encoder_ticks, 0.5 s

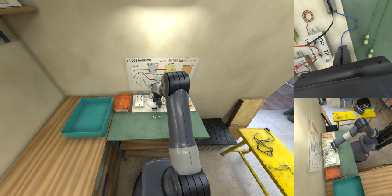R joints -9 54 71 -13 56 106, 590 41 51, 1 -19 -98, -100 -2 0, 2. Torso joints 480. Base. Head 0 45. Camera 23 154 728, 71 0 -71, 0 -100 0
1946,2667,2860,1897,2689,3250,2,480,0,0,2048,2048,2561

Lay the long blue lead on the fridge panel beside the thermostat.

1897,2712,2842,1762,2713,3363,5,480,0,0,2048,2046,2561
